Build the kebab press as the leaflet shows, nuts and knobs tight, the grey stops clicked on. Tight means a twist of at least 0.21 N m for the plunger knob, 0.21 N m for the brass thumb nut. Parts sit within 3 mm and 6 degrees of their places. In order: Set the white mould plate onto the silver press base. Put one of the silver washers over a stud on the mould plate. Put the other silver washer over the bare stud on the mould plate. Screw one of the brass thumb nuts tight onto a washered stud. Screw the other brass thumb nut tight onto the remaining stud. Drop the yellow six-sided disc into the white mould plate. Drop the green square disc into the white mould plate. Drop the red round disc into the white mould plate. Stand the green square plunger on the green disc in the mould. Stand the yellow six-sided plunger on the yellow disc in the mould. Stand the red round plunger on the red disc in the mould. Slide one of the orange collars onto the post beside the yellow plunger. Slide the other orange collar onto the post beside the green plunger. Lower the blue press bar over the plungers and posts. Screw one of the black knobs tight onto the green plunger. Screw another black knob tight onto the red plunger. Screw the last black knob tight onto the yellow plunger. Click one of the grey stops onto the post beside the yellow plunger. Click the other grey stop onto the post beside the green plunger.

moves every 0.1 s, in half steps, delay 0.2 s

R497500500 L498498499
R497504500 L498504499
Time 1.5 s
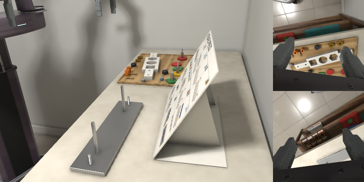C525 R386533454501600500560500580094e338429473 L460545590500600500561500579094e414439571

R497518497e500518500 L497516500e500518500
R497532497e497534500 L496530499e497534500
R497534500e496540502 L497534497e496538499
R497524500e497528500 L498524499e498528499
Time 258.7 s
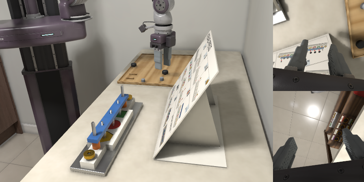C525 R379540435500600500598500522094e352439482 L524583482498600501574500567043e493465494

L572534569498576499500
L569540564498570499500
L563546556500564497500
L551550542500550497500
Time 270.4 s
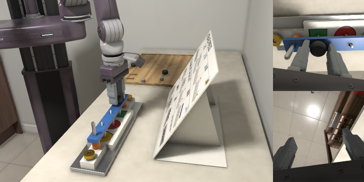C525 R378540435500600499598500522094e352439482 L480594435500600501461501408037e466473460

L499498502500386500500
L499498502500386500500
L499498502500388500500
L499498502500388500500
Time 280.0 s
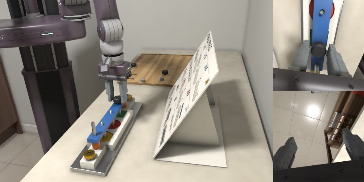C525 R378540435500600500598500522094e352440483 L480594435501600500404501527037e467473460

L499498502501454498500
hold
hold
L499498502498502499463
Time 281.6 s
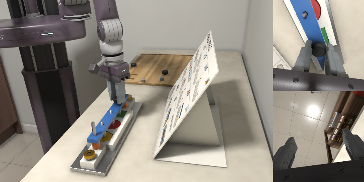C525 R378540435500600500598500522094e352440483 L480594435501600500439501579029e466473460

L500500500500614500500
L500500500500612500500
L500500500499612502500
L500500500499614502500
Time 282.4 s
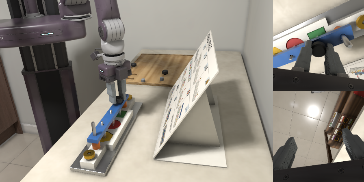C525 R378540435500600499598500522094e352440483 L480594435499600500583501555029e467473460

L498500499499614502500
L497500500497614500500
L497500500497612500500
L497500500499612502500
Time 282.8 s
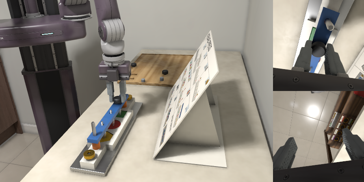C525 R378540435500600499598500522094e352440483 L480594435499600501597501476029e467473460

L497500500499612502500
L497500500499614502500
L497500500499614502500
L497500500499614502500
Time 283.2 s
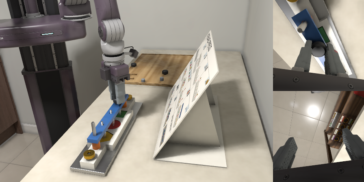C525 R378540435500600499598500522094e352440483 L480594435500600501549501413029e467473460

L497500500499612502500
L499500502500614500500
L499500502500614500500
L499500502499588502500
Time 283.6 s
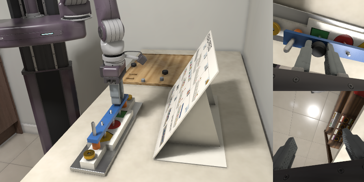C525 R378540435500600500598500522094e352440483 L480594435500600501470501405029e467474460

L499500502499544502500
L499500502498512499500
hold
L499500502500500500500
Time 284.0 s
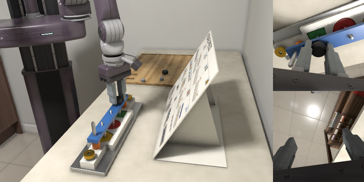C525 R378540435500600500598500522094e352440483 L480594435500600501427501431029e467474460

hold
hold
hold
L499500502500498500510
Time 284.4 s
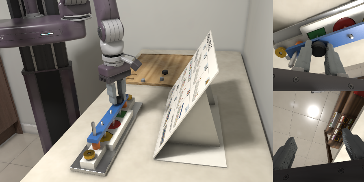C525 R378540435500600500598500522094e352440483 L480594435500600501427501432029e466474460

L499500502500498500508
hold
L499498502498500499500
L497496503498476499500
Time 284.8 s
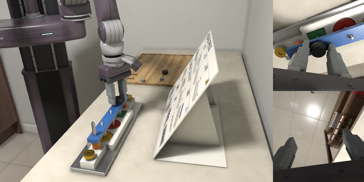C525 R378540435500600500598500522094e352440483 L480595435500600501427501431037e466474460

L497496503500432500500
L499498502500400500500
L499500502500388500500
L499500502500386500500
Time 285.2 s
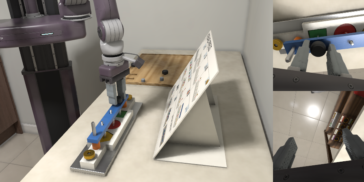C525 R378540435500600499598500522094e352440483 L480594435500600501452501412037e466473460

L499498502501386498500
L499498502501388498500
L499498502500388500500
L499498502500386500500
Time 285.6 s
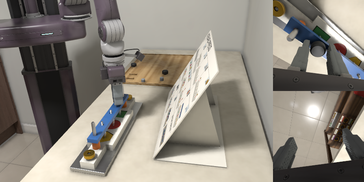C525 R378540435500600500598500522094e352440483 L480595435500600501532501405037e467474460

L499498502500386500500
L499498502500388500500
L499498502501388498500
L499498502501386498500
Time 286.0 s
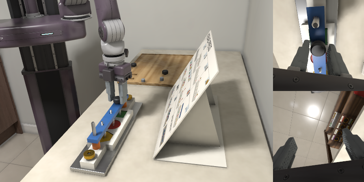C525 R378540435500600500598500522094e352440483 L480595435499600500591501459037e467474460

L499498502500388500500
L499498502500388500500
L499498502500386500500
L499498502500386500500
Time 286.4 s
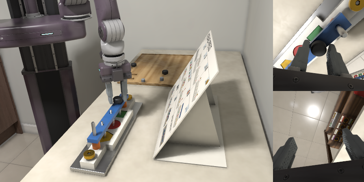C525 R378540435500600500598500522094e352440483 L480595435499600500592501538037e467474460

L499498502498386499500
L499498502500388497500
L499496502500388500500
L499496502500386500500
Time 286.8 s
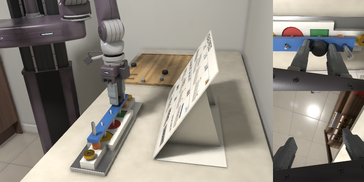C525 R378540435500600500598500522094e352440483 L480595435500600499534501594037e467473461

L499498502500386500500
L499498502500386500500
L499498502500388500500
L499498502501388498500
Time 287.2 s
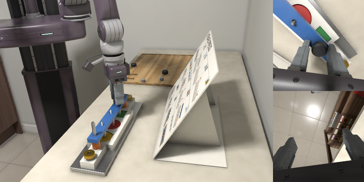C525 R378540435500600500598500522094e352440483 L480594435500600500455500589037e466473460

L499498502501388498500
L499498502498386499500
L497498503498386499500
L499498504500410500500
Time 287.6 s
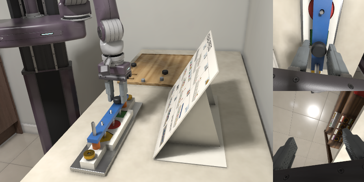C525 R378540435500600500598500522094e352440483 L480594435500600500404500528037e466473460

L499498502500456500500
L500498500500488500500
hold
L499498502501500498463
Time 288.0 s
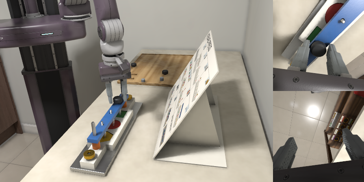C525 R378540435500600500598500522094e352440483 L480594435500600500403500477037e466473461

hold
hold
hold
L499498502499526502500
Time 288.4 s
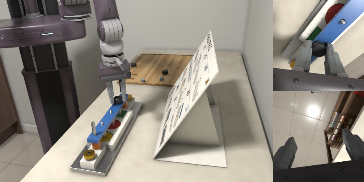C525 R378540435500600500598500522094e352440483 L480594435501600501403501477029e466473460

L499500502499570502500
L499500502500600500500
L499500502500610500500
L499500502499614502500
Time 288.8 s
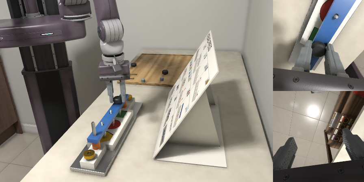C525 R378540435500600499598500522094e352440483 L480594435501600500400501509029e466473460

L499500502499614502500
L499500502500612500500
L500500500500612500500
L500500500500614500500
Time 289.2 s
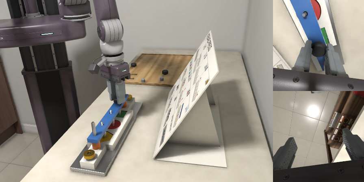C525 R378540435500600500598500522094e352440483 L480594435501600500439501579029e466473461

L500500500499614502500
L500500500499612502500
L500500500500612500500
L500500500500614500500
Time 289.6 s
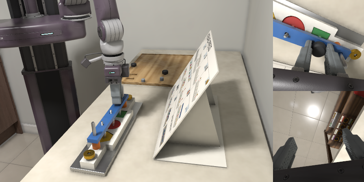C525 R378540435500600499598500522094e352440483 L480594435500600499516501599029e466473461

L498500499500614500500
L498500499499614502500
L498500499499612502500
L500500500499612502500
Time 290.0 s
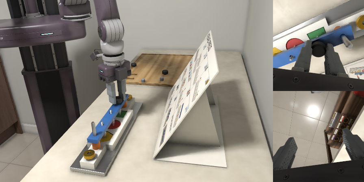C525 R378540435500600499598500522094e352440483 L480594435500600500583500555029e466473461

L498500499499614502500
L498500499497614500500
L498500499497614500500
L498500499499612502500
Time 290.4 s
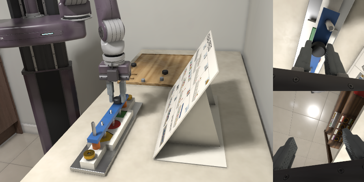C525 R378540435500600499598500522094e352440483 L480594435499600501597501476029e467474461

L498500499500612500500
L497500500499612502500
L497500500499614502500
L497500500499614502500
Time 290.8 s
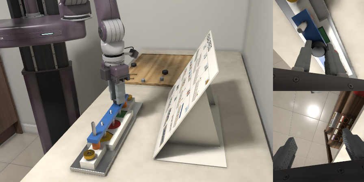C525 R378540435500600499598500522094e352440483 L480594435500600501549501413029e466474461

L497500500499612502500
L499500502497612500500
L499500502497614500500
L499500502500590500500
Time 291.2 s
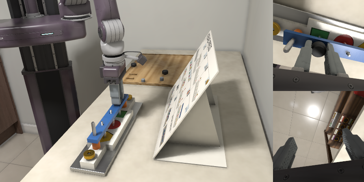C525 R378540435500600500598500522094e352440483 L480595435500600501470501405029e466474461

L499500502500546500500
L499500502
hold
hold
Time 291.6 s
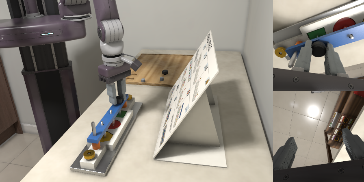C525 R378540435500600500598500522094e352440483 L480595435500600501427501432029e466474461

L499500502500498500510
L499500502500498500508
hold
hold
L499498502498476499500
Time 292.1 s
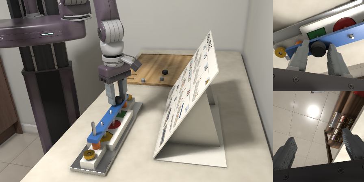C525 R378540435500600500598500522094e352440483 L480595435500600501427501432037e466474461

L499498502498432499500
L499498502500400500500
L499498502500388500500
L499498502500386500500
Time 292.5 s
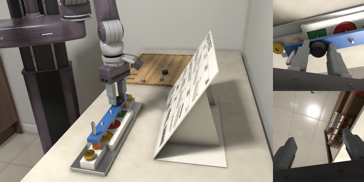C525 R378540435500600500598500522094e352440483 L480595435500600501444501417037e466474461

L499498502500386500500
L499498502501386498500
L499498502501388498500
L499498502500388500500
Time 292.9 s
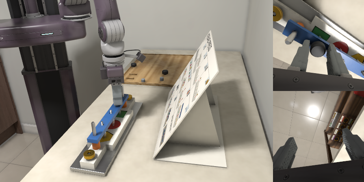C525 R378540435500600500598500522094e352440483 L480595435499600500522500402037e466474461

L499498502500388500500
L499498502500386500500
L499498502500386500500
L499498502500388500500
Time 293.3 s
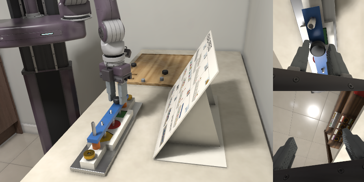C525 R378540435500600500598500522094e352440483 L480595435499600500586501449037e467474461

L499498502500388500500
L499498502500386500500
L499498502501386498500
L499498502501388498500
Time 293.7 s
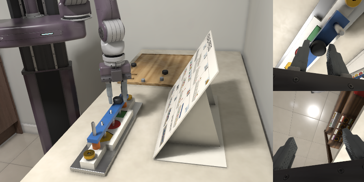C525 R378540435500600500598500522094e352440483 L480595435499600499596501529037e467474461

L499498502500388500500
L499498502500386500500
L499498502500386500500
L499498502498388499500
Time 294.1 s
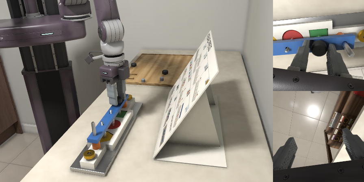C525 R378540435500600500598500522094e352440483 L480595435500600500544500590037e466474461

L499496502498388499500
L497498503500386500500
L497498503500386500500
L499498502501388498500
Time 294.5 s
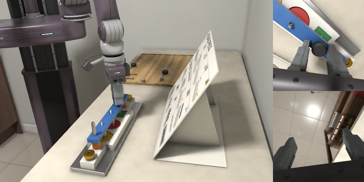C525 R378540435500600500598500522094e352440483 L480595435500600499464501593037e466474461

L499498502501388498500
L499498502500386500500
L499498502500386500500
L499498502500412500500
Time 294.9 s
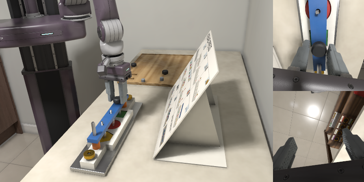C525 R378540435500600500598500522094e352440483 L480595435501600500407501537037e466474461

L499498502500456497500
hold
L499498502500500500500
L499498502500500500463
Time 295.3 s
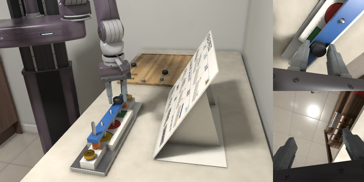C525 R378540435500600500598500522094e352440483 L480595435501600500403501478037e466474461

L499498502500500500500
hold
hold
L499498502500526500500
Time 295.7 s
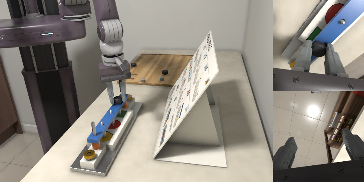C525 R378540435500600500598500522094e352440483 L480595435501600501403501477029e466474461

L499500502500570500500
L499500502499600502500
L499500502499612502500
L499500502500614500500
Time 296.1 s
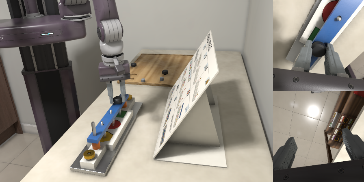C525 R378540435500600500598500522094e352440483 L480595435501600501400501499029e466474461

L499500502500614500500
L499500502499614502500
L500500500499614502500
L500500500500614500500
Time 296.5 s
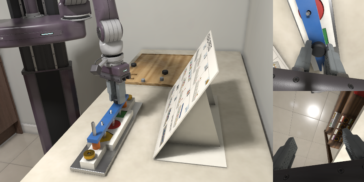C525 R378540435500600500598500522094e352440483 L480595435501600500431501573029e466474461

L500500500500614500500
L500500500500614500500
L500500500500614500500
L500500500499614502500
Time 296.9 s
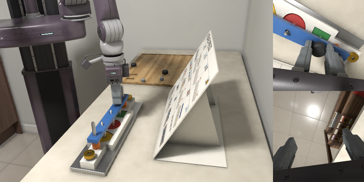C525 R378540435500600499598500522094e352440483 L480595435500600499507501600029e466474461

L500500500499614502500
L501500498500614500500
L500500497498614499500
L498500499497614500500
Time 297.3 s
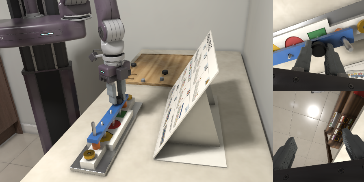C525 R378540435500600499598500522094e352440483 L480595435499600500578501562029e467474461

L498500499499614502500
L498500499500614500500
L497500497498614499500
L497500497499614502500
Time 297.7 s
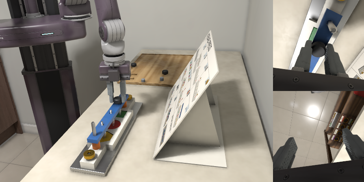C525 R379540435500600499598500522094e352440483 L480595435499600500599501485029e467474461

L497500497499616502500
L497500500499616502500
L499500502500616500500
L499500502498592499500
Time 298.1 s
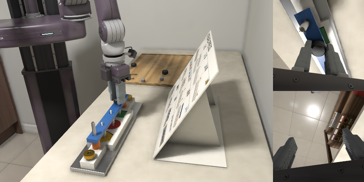C525 R378540435500600499598500522094e352440483 L480595435499600501556501417029e466474461

L499500502498550499500
hold
hold
L500500500500502500510
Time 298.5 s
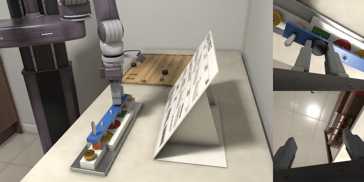C525 R378540435500600499598500522094e352440483 L480595435500600501499501400029e466474461

L500500500500502500508
hold
hold
hold
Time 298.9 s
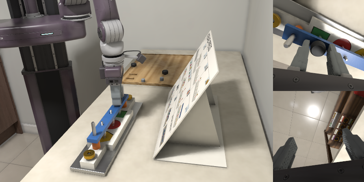C525 R378540435500600500598500522094e352440483 L480595435500600501497501400037e466474461

hold
hold
hold
L500498503
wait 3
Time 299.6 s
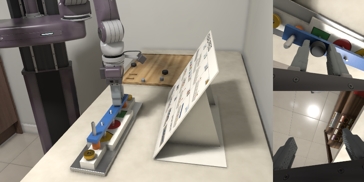C525 R378540435500600500598500522094e352440483 L480595435500600501497501400037e466474461

L499488502
L500474503500498500500
L506456508500490500500
L515444519500478500505
L534440538500462500500
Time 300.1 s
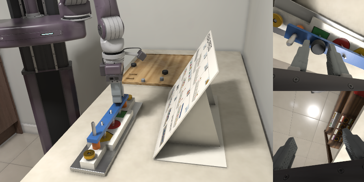C525 R378540435500600500598500522094e352440483 L480592435500600501498501400037e466472462

L548448561500446500500
L559468581500434500500
L561488594500426500500
L557504596502420501500
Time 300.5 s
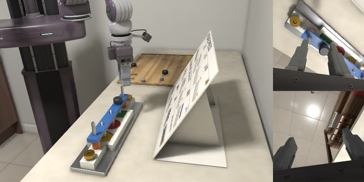C525 R378540435500600500598500522094e352440483 L488580444500600500529500404042e468463471

L551512590503420500500
L548518588501420498500
L545522588501420498500
L541524584501422498500
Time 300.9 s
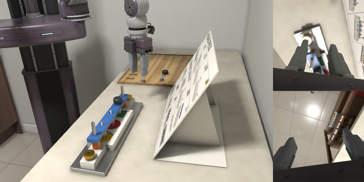C525 R379540435500600500598500522094e352440483 L500582463499600500576501435042e477461482

L539524580501422498500
L536526580501420498500
L536528580501420498500
L535528581503420500500
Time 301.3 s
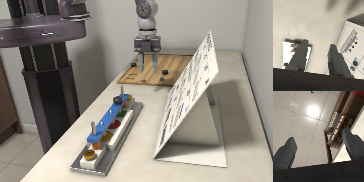C525 R378540435500600500598500522094e352440483 L509587481499600499599501486042e486464492

L535528584503420500500
L537528586501420498500
L537528588501422498500
L536530596501420498500
